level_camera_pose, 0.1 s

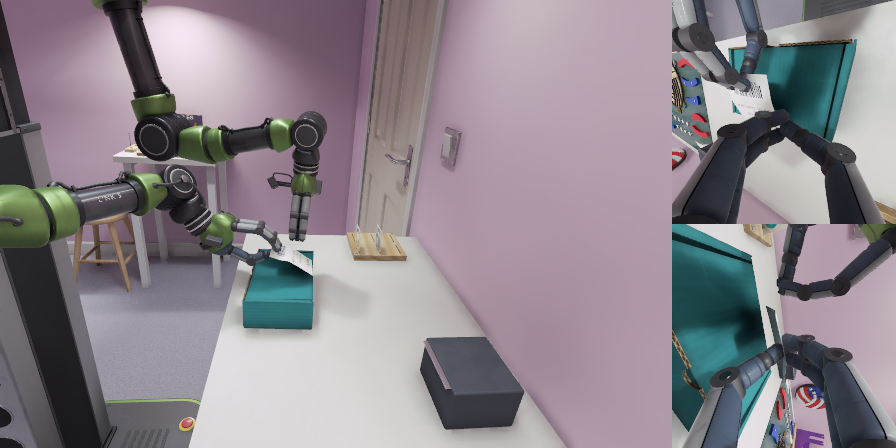R -106 358 692, 97 24 5, 24 -97 1, 0, tips 0 -7 144, 12 5 146, -12 7 146. L -63 356 763, -5 85 -53, -3 53 85, 0, tips 0 4 143, 12 -4 146, -12 -5 146. Base. Camera 1304, 3 39 92, 100 -7 0
R473590423597524505524403501000t500500500i500500500m500500500 L484589441495585447497553585000t500500500i500500500m500500500 B500500500

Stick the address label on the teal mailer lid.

R473590423597524506524403501000t500507496i500494497m500494497
